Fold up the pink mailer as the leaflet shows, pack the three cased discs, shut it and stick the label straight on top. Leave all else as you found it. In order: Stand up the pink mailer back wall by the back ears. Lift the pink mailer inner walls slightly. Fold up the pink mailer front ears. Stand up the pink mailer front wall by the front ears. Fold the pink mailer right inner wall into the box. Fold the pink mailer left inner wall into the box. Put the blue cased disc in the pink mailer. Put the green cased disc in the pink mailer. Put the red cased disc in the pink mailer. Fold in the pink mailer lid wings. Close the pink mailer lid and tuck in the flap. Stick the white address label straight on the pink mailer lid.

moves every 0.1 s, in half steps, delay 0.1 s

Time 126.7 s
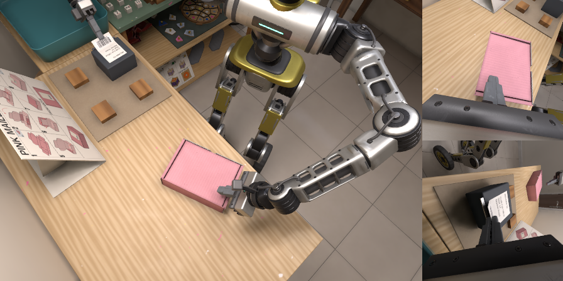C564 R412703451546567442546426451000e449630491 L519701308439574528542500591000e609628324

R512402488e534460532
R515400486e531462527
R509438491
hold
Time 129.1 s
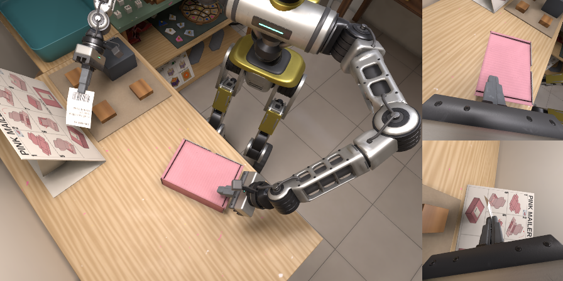C564 R419683374476544413495410456000e445625483 L519701308439574528542500591000e609628324

R591502455497508499500e478512460
R586502457497508499500e476554474
R568502466498508501500e484622499
R553502476498506501500e500656509
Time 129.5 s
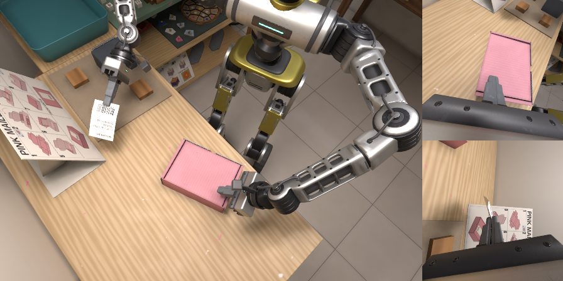C564 R438684364471542414492409458000e441638478 L519701308439574528542500591000e609628324

R548498476e509640491
R549500473498502501500e511616472
R551504472e514604460
R568502466498506501500e522618436
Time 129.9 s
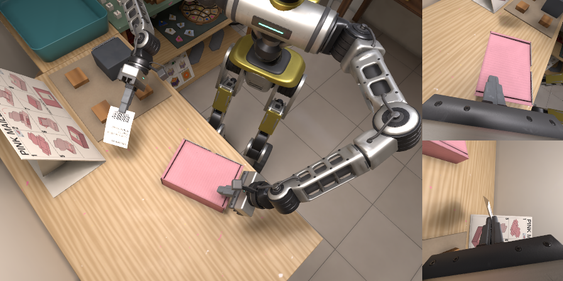C564 R449684359468541415491409460000e443665474 L519701308439574528542500591000e609628324

R588502456497508499500
R599502451497508499500
R600502450497508499500
R600502450497510499500
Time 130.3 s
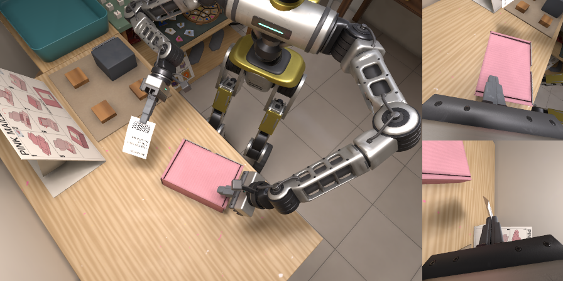C564 R467685350464540416489408461000e453690451 L519701308439574528542500591000e609628324

R600502450497510499500
R601502452497508499500
R601504452497508499500
R597506452497508499500
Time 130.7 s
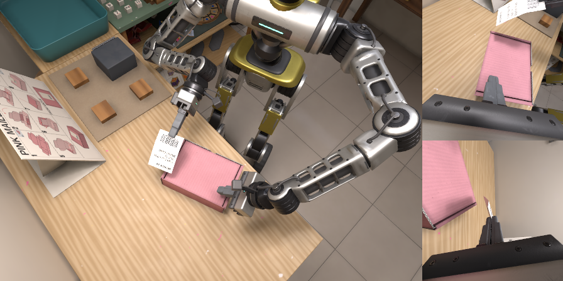C564 R488685340458538418486408464000e471702427 L519701308439574528542500591000e609628324

R590512451497506499500
R573526453
R554536460
R530526476500500500500
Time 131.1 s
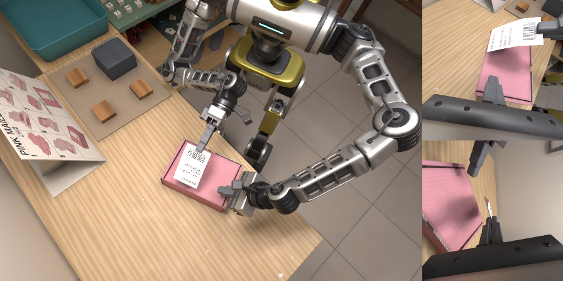C564 R506689330455537419485407466000e485704416 L519701308439574528542500591000e609628324

hold
hold
R498500501
hold
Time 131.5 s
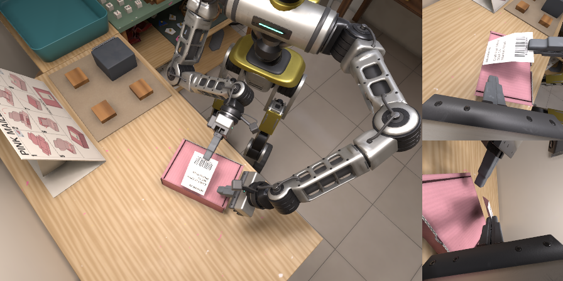C564 R508691328455537419485407466000e486704416 L519701308439574528542500591000e609628324

hold
Re482488491
Re455466473
R499500498e441448462
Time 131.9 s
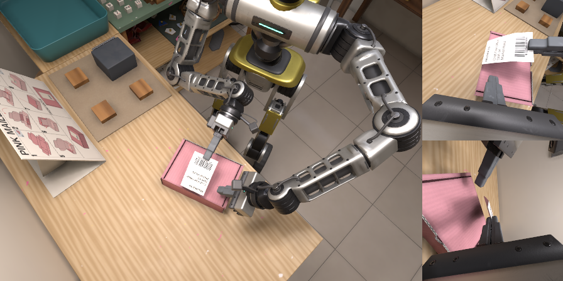C564 R508691328455537419485407466000e482701413 L519701308439574528542500591000e609628324

Re441440458
Re448434459
Re454432460
R500500500e461428461
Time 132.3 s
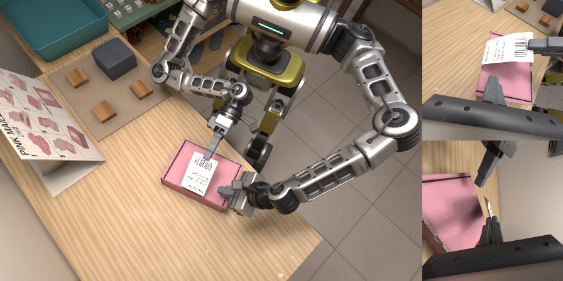C564 R508691328455537419485407466000e471687404 L519701308439574528542500591000e609628324

Re468428462
Re475424463
Re480420463
Re487418464
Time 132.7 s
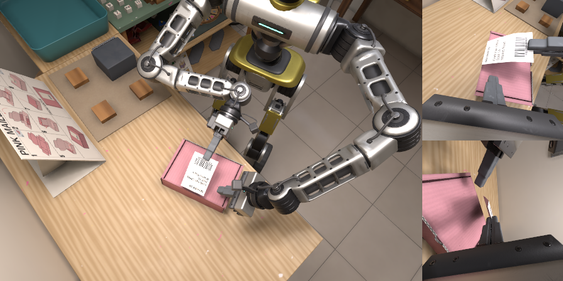C564 R508691328455537419485407466000e465671396 L519701308439574528542500591000e609628324

Re495420467
Re500416469
Re505414471
Re515418472
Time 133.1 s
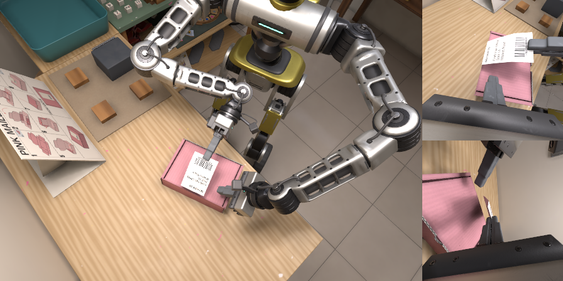C564 R508691328455537419485407466000e465654390 L519701308439574528542500591000e609628324

Re519416475
Re529416477
Re539418479
R500500500e539424483
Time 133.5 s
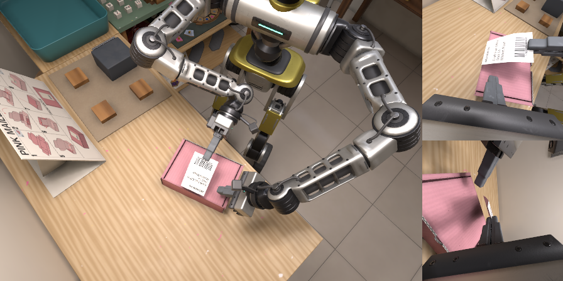C564 R508691328455537419485407466000e471636385 L519701308439574528542500591000e609628324

Re527456491
hold
hold
hold
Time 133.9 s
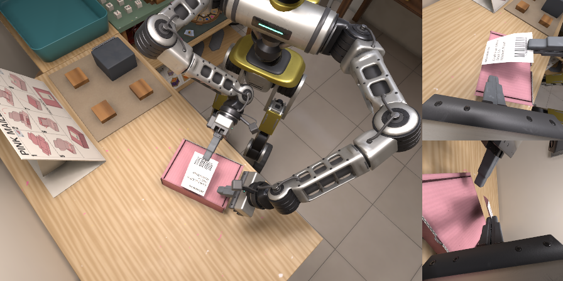C564 R508691328455537419485407466000e474630384 L519701308439574528542500591000e609628324

hold
R510520515 L463506516500502500500e474512497
R517538530499502498500 L428512531e445518498
R518550531 L426526535499502498500e440522501
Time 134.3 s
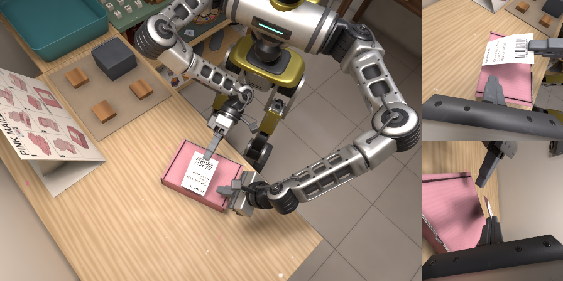C564 R510694330455537419484407466000e476633382 L514702310439574528543500590000e604630323

R512550523 L447534524
R511548517 L473524513
R507544514 L491510504
R504528509 L500508500
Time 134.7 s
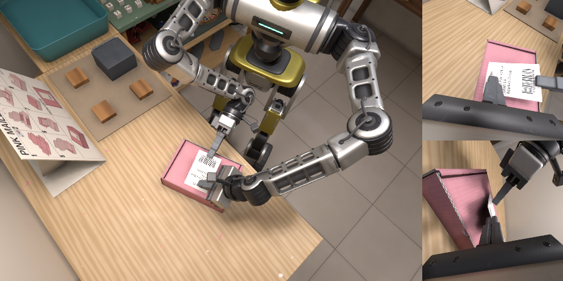C564 R512704335455537419484407466000e479642380 L505707315440575528543500590000e597633324

L500512500
L498516501
L498516501
L498514501
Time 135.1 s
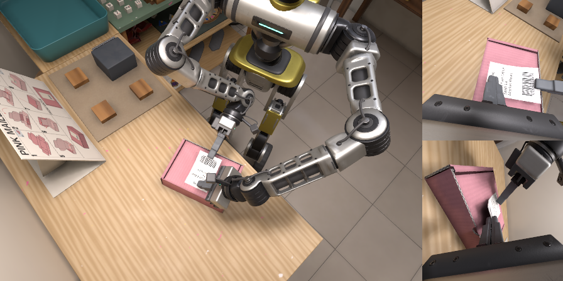C564 R512706335455537419484407467000e480643380 L505709315440575528543501590000e597635324

R500502500500500500512
hold
hold
hold
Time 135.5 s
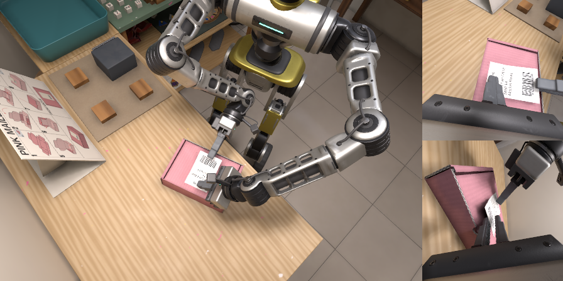C564 R513707336454537419484407467012e480643380 L505709315439574528543501590000e597635324

R501500502
R509498522
R518496540502498499500
R511494526508492489503e487484504
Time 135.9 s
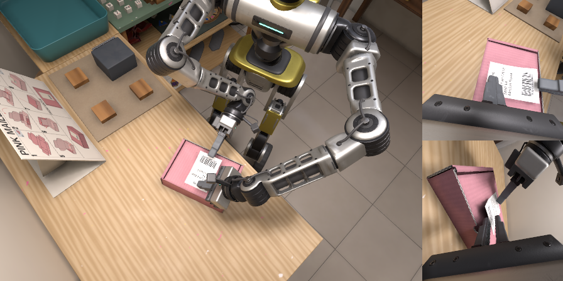C564 R515706340455537419484407466012e480644380 L505709315439574528543501590000e597635324

R498492501514486479496
R489490487517482476500
R488488486517480476500
R490488485516480474500
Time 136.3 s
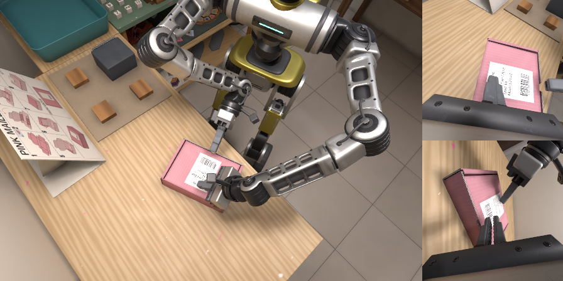C564 R514704340469550419476414455006e469635386 L505709315439574528543501590000e597635324

R489490483518480473500
R484498472519478475500
R478508455517478476494e453474550
R472516444516480474500e468482538
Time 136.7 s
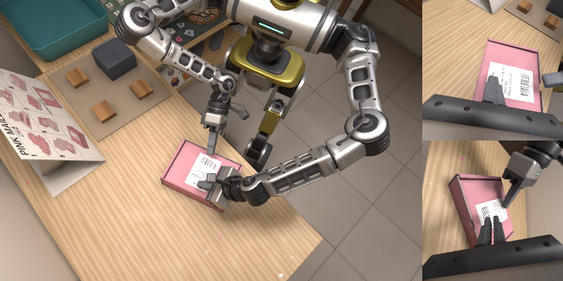C564 R511703335492564424469426441006e457629397 L505709315439574528543501590000e597635324

R472520440516482474500
R477528453513486480500
R486534471508490489500
R502526504
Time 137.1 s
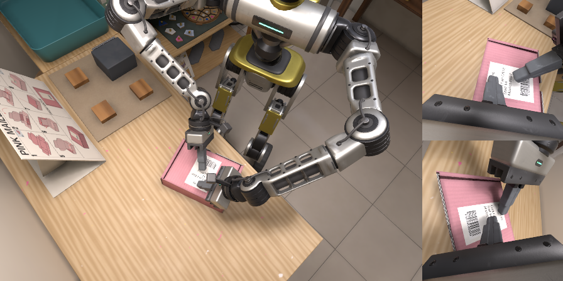C564 R506709324511572431466438429000e454628400 L505709315439574528543501590000e597635324

R515512530501498497500
R525512550
R528512556
R527510554
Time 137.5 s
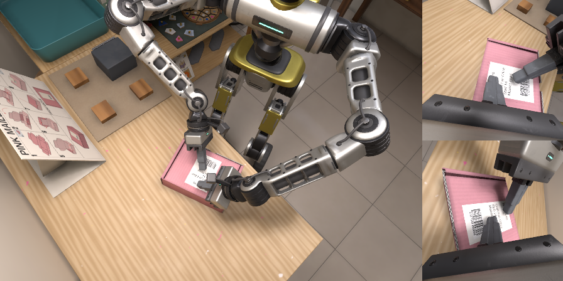C564 R509709331512571431466437430000e451632402 L505709315439574528543501590000e597635324

R524504553502500499510 L502508499502500499510
R503474547502500499509e487474524 L518478496502500499509
R475438539503500501524 L538444490499500498524
R452424542e464438580 L562424485
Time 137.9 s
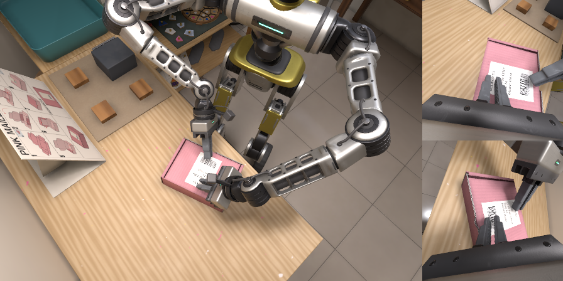C564 R510706339513571431466438430010e448627408 L507706314440574529543500590008e601631324

R439430553502500499516e447472613 L581430482500500500532
R429440555e447500631 L588438479
R434446551e459512630 L581444480e583484510
R459466534e480510581 L552464488500502500500
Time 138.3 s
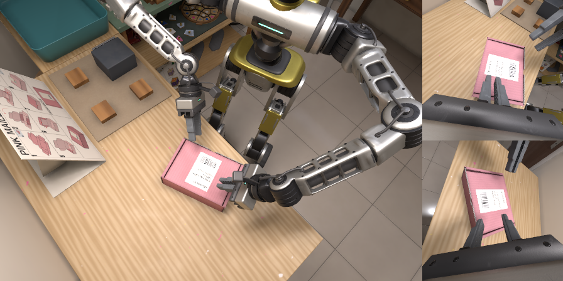C564 R495690351513572432466439429040e438624434 L525690310440574528543500591019e618623325

R486488512
hold
hold
hold
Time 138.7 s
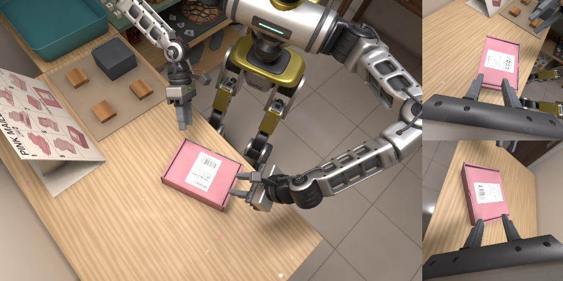C564 R493688353513572432466439429040e438625438 L528689309440575529543500590040e621623326

hold
hold
hold
hold
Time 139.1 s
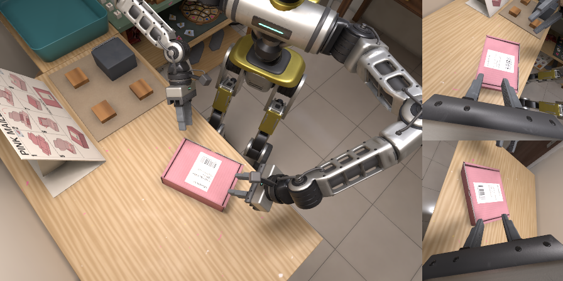C564 R493688353513572432466439429040e438625437 L528689309440575529543500590040e621623326

hold
hold
hold
hold
